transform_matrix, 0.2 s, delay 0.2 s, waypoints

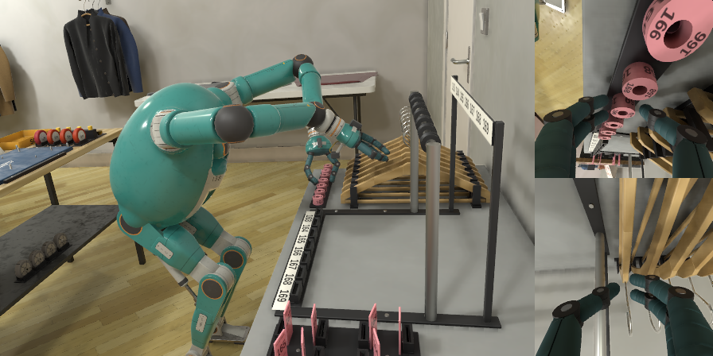R 693 -127 126, 80 13 -58, -12 99 4, 12, tips 0 -14 143, 12 15 145, -12 15 145. L 489 30 -1, 17 -52 -84, 95 31 0, 40, tips 0 29 146, 12 -28 147, -12 -28 147. Base. Camera 752 -1447 547, -28 90 -33, 96 26 -10
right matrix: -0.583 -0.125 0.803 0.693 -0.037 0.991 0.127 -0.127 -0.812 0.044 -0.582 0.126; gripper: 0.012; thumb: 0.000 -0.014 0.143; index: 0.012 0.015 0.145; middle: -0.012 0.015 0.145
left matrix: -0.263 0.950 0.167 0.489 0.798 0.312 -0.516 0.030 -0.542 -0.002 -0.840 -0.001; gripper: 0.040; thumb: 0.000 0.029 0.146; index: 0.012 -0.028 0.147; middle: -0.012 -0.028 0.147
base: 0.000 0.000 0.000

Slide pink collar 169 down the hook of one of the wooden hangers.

right matrix: -0.583 -0.125 0.803 0.697 -0.037 0.991 0.127 -0.124 -0.812 0.044 -0.582 0.122; gripper: 0.021; thumb: 0.000 -0.020 0.145; index: 0.012 0.018 0.145; middle: -0.012 0.018 0.145
left matrix: -0.263 0.950 0.168 0.488 0.798 0.312 -0.516 0.030 -0.542 -0.002 -0.840 0.000; gripper: 0.013; thumb: 0.000 0.021 0.146; index: 0.012 -0.019 0.147; middle: -0.012 -0.019 0.147
